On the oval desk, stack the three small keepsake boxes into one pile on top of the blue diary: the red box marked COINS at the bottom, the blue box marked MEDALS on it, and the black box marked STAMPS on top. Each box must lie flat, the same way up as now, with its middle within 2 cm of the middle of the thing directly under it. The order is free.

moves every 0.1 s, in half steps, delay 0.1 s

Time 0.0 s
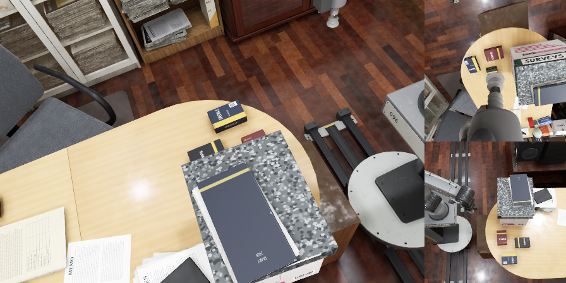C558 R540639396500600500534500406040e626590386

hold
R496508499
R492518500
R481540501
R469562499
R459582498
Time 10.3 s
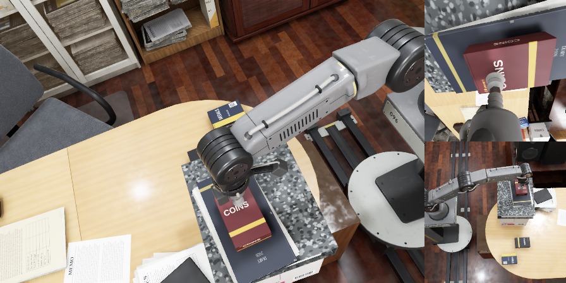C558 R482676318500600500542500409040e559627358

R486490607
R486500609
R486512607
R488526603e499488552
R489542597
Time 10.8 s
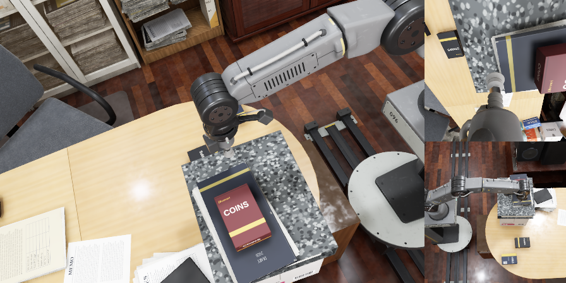C558 R478676347500600500542500409040e561618372

R489556591
R490568581
R492578575
R493582571
R491580572
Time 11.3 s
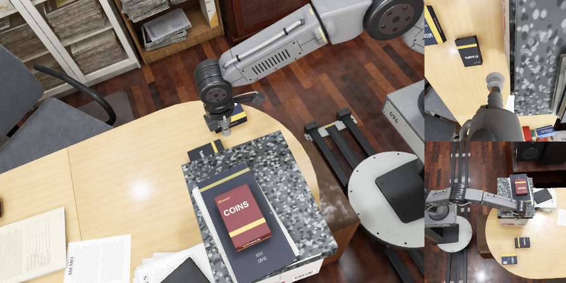C558 R475694371500600500542500409040e558620383

R491574577
R492570581
R491564585
R490562589
R489558591
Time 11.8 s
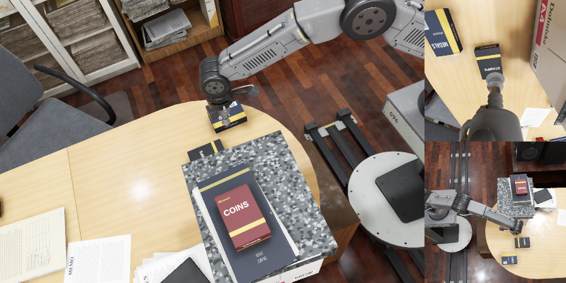C558 R472714393500600500542499409040e552628393

R489556593
R489558593
R490560589
R489562584
R489566576
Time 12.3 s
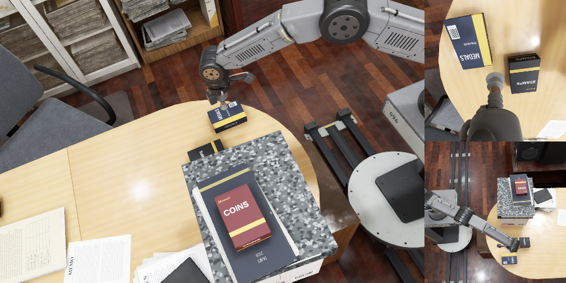C558 R469730418501600500542499409040e547641405

R493566556
R497560537
R497542518
R498524508
R499510502
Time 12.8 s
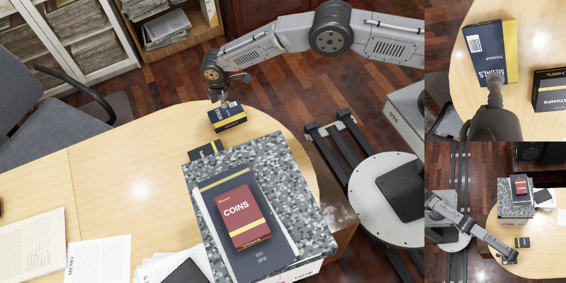C558 R467745429500600500542499409040e544657411

hold
hold
hold
R500518500500500500460
R500536500
R500544500
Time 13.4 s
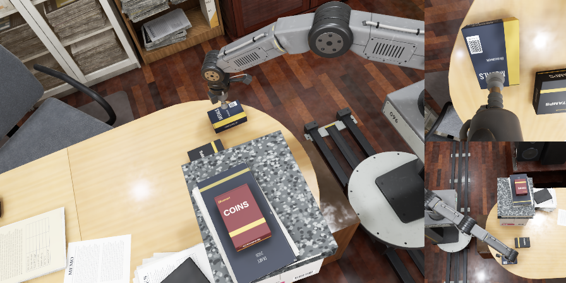C558 R467747430500600500542500409040e543659411

R501544498
R501536498
R500524500
hold
hold
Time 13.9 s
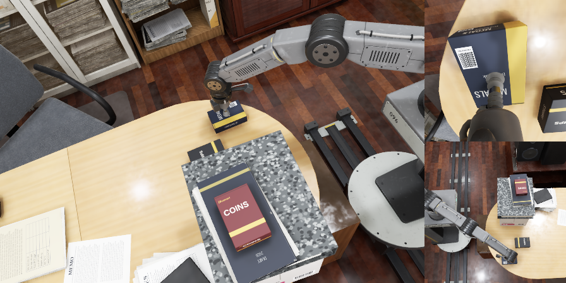C558 R467757429500600500542500409000e542667411

R499494502
R500480500
R500450487
R500426473500502500500
R500414452500508500500
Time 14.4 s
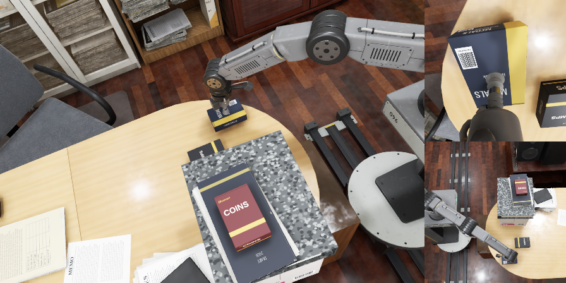C558 R467752428500600500542500409000e543662411

R503414436500516500500
R504412430500524500500
R504412432500530500500
R505408437501534498500
R507406442499536498500
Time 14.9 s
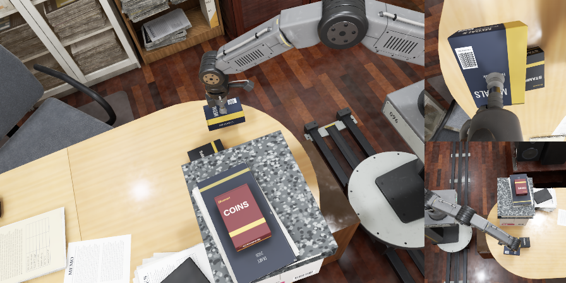C558 R468728412499600500525500403000e546641401

R509404444498536499500
R510404447500536500500
R510404447500534500500
R511404445498534499500
R512406441501536498500
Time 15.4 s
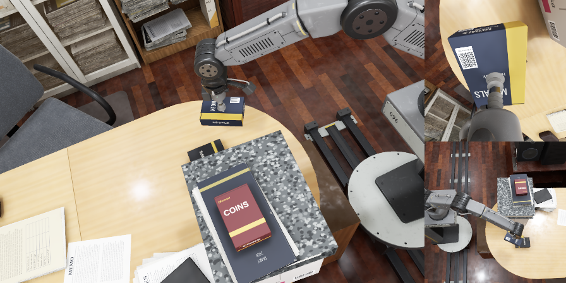C558 R471702397499600500491500400000e554625391

R513410435501536498500
R514418427500536500500
R515424423500536500500
R514432414500536500500
R513440410498536499500
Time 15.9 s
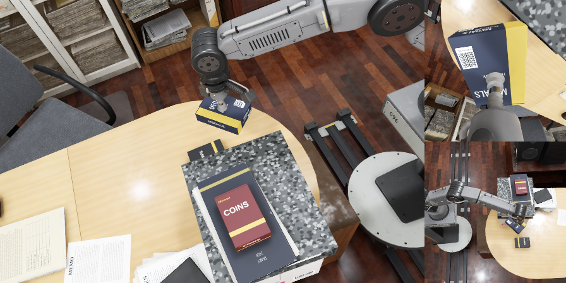C558 R475678378500600500457500410000e561616381

R515450404498534499500
R514458400500534500500
R513466395500536500500
R512476393500536500500
R510484392500536500500
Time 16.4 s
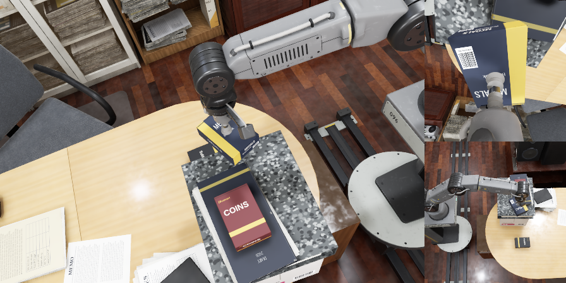C558 R479665351500600500429500429000e564615370

R510492390498534499500
R510498392498528499500
R511504397500522500500
R508512412500514500500
R506518433500508500500
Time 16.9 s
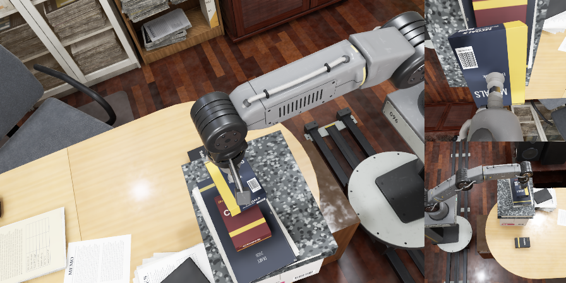C558 R482663321500600500412500452000e562625356

R502516459
R500512479
R500506494498500499500
hold
hold
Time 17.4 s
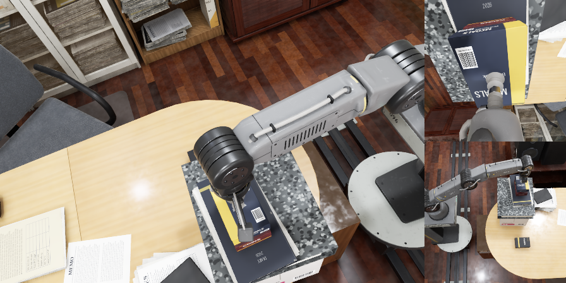C558 R483667311500600500410500456000e559632351

R501508502
R501518502
R500522500
R500522500
R500518500
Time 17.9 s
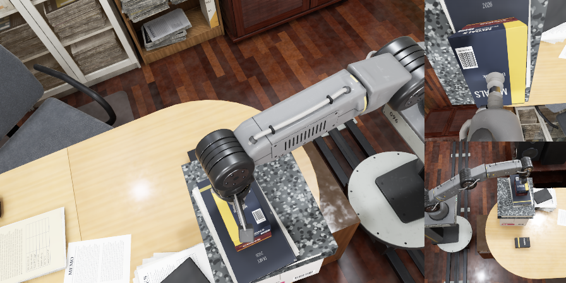C558 R483670311500600500410500456000e560631351

R500510500
R500506500
hold
hold
R500504500500500500530
hold
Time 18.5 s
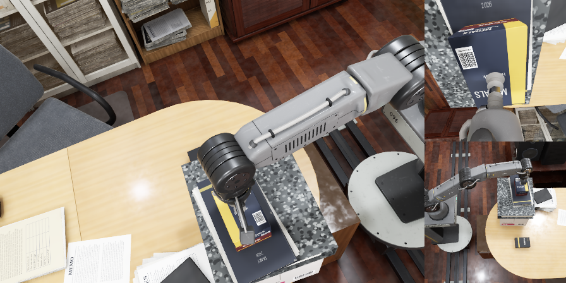C558 R483673311500600500410500456000e560630351

R500502500
R500498500
R500490500
R499482502
R492474520
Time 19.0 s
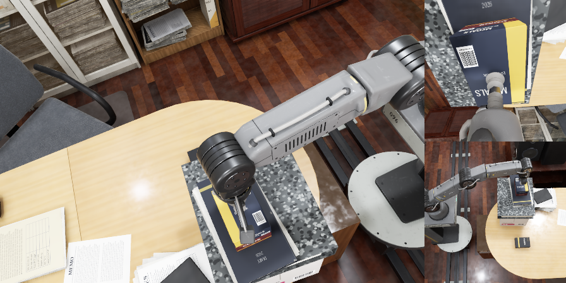C558 R483671311500600500410500456040e560630351

R485470543
R474476572500496500500
R468486591500490500500
R467498601500486500500
R467510601500480500500
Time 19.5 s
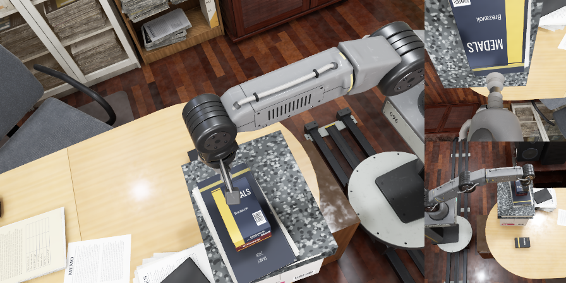C558 R477666328500600500413499451040e558628358

R468522599500478500500
R468532597502478501500
R472540594502478501500
R474550592500478500500
R476558587500478500500
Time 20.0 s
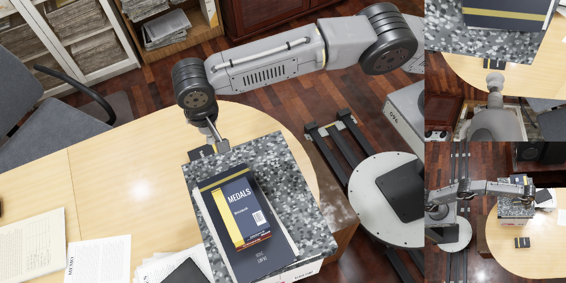C558 R468674355500600500425500434040e554628370

R477566581502478501500
R479572575502478501500
R482578572500478500500
R484582566500478500500
R486586560499478502500
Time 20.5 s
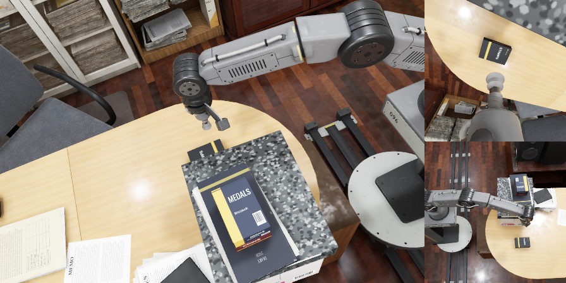C558 R462693376500600500440500420040e549633379

R489592555499478502500
R492594548500478500500
R492598533500478500500
R492600520502480501500
R495602509501480502500
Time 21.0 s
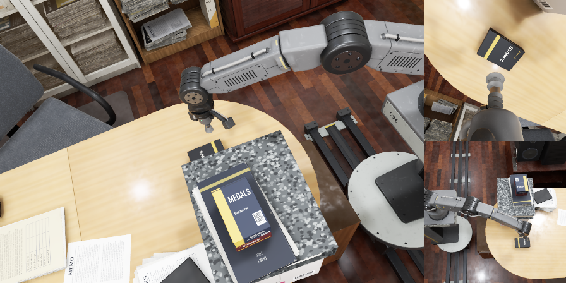C558 R459720389500600500459500409040e544644387

R497602503499484502500
R498590501500490500500
R498572499500494500500
R501546498
R500526500
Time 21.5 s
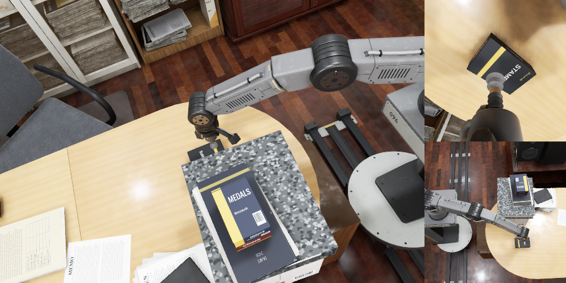C558 R459744390500600500470500405040e539660388

R500512500
hold
hold
R500516500500500500460
R498536499
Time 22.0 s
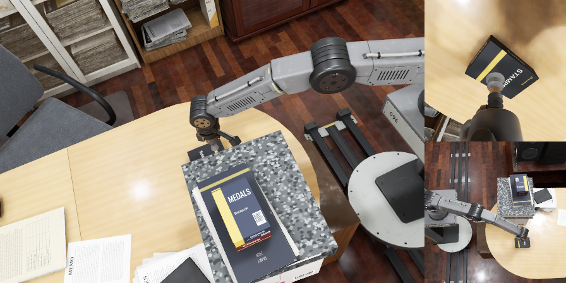C558 R459746390500600500469500405040e539662388

R498546501
R499544502
R500534500
R500522500
R500512500
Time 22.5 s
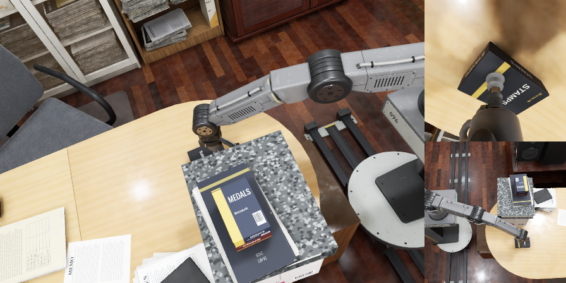C558 R458757390500600500469500405000e538672388

hold
hold
R500494500
R500478500
R500448500
R501422498500498500500
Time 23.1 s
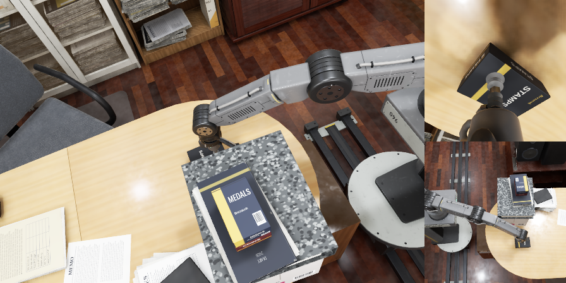C558 R458755390500600500469500405000e538671388

R501404498500490500500
R501394498500482500500
R501392498500474500500
R501396496500468500500
R500400494500466500500
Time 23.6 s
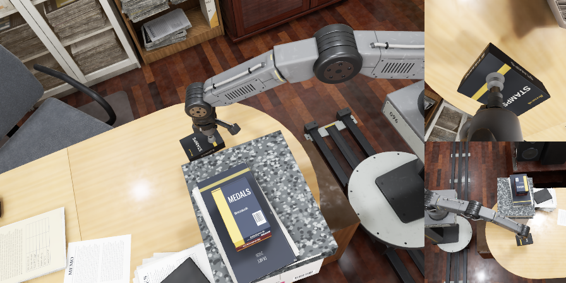C558 R458730389500600500482500402000e541652388

R500400494500464500500
R500400492500464500500
R501398490500464500500
R502400488500464500500
R503402484500464500500
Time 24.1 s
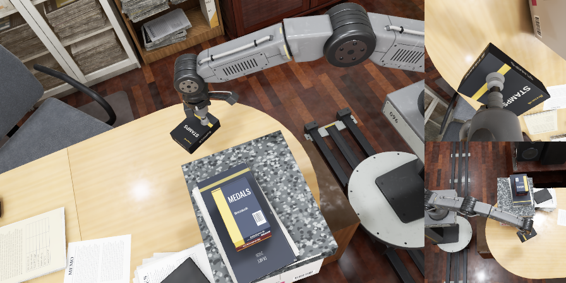C558 R459702387500600500516500401000e545640388

R506404475500464500500
R512408468500464500500
R519414458500464500500
R527422445500464500500
R530430436500464500500
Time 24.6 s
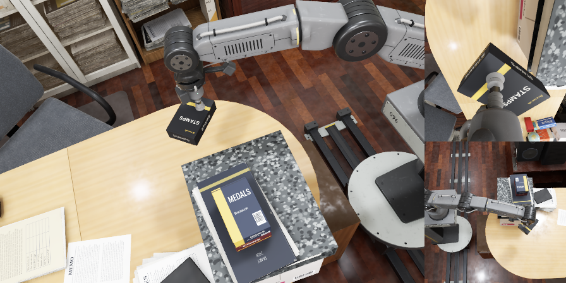C558 R461676379500600500549500413000e548634385

R530438428500464500500
R530446421500462500500
R531454418500464500500
R532462414500464500500
R531470411500464500500
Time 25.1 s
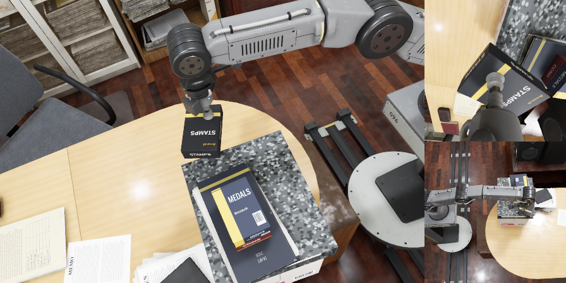C558 R470660359500600500576500435000e554625377

R530478407500464500500
R531486405500464500500
R531494405500468500500
R528500406498476499500
R525510418498484499500
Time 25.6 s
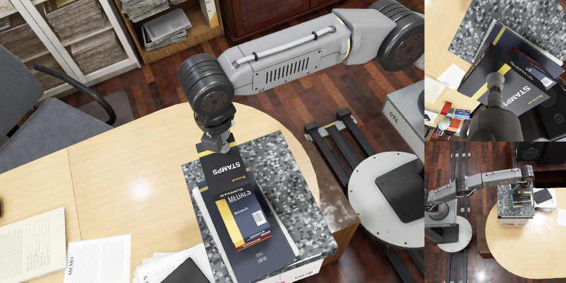C558 R479654334500600501593500464000e558624366

R519516437500492500500
R512514462
R504512480
R502508494
hold
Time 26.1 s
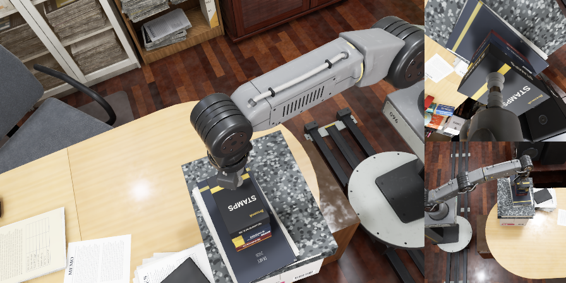C558 R484658319500600500596500472000e559626360

hold
hold
R499508502
R499518502
R499522502
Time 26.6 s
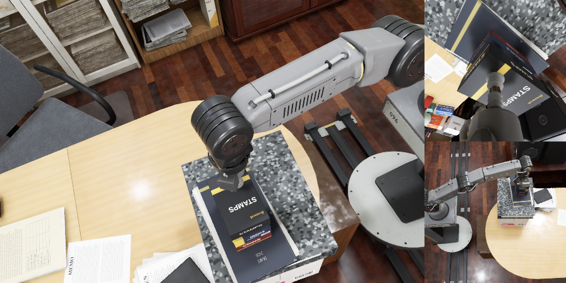C558 R484659319500600500596500471000e559625360

R500522500
R500516500
R500510500
R500506500
hold
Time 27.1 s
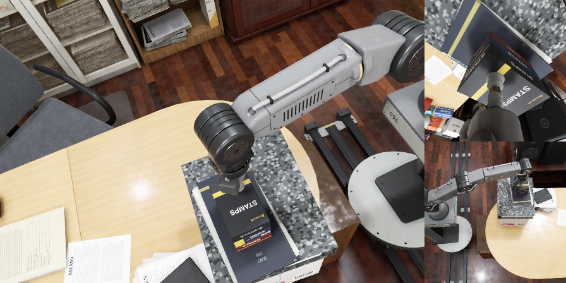C558 R484664319500600500596500471000e560624361

hold
R500504500500500500530
hold
R500500500
R500498500
R500486500
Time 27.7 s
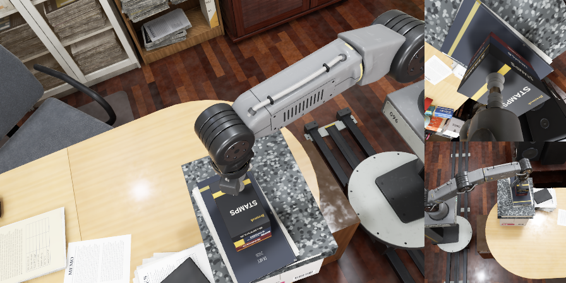C558 R484664319500600500596500471040e560624361

R504474501
R520460508
R540450519e533448529
R562452529
R576462538
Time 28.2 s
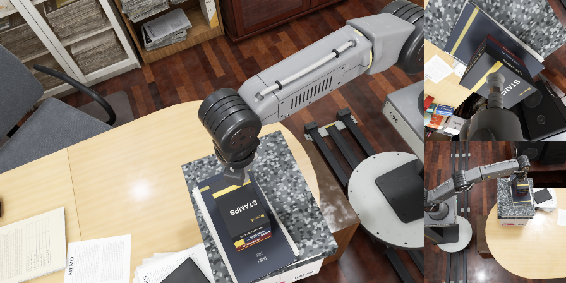C558 R488656321500600500596500471040e564618364

R578472538
R568482531
R547490523
R531492514
R515496507
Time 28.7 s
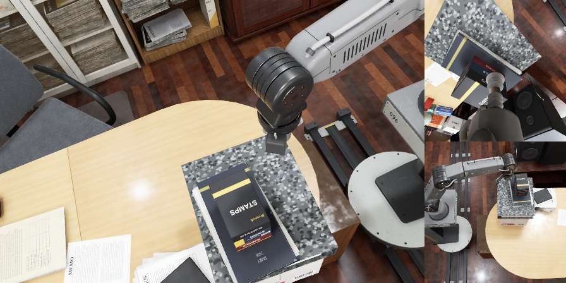C558 R506649330499600500596501471040e582601374

hold
hold
hold
hold
hold
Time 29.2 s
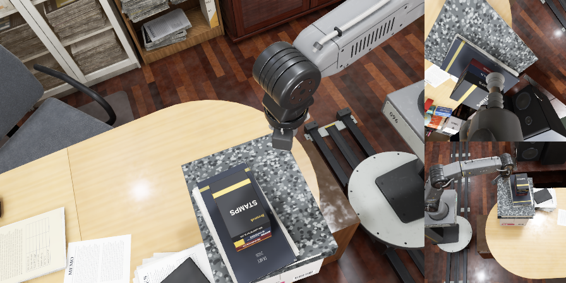C558 R508648331500600500596500471040e584600375

hold
hold
hold
hold
hold
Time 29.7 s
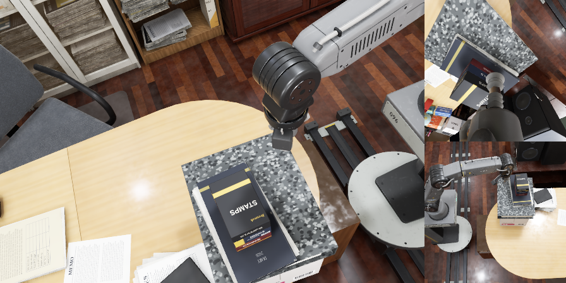C558 R508648331500600500596500471040e584600375

done
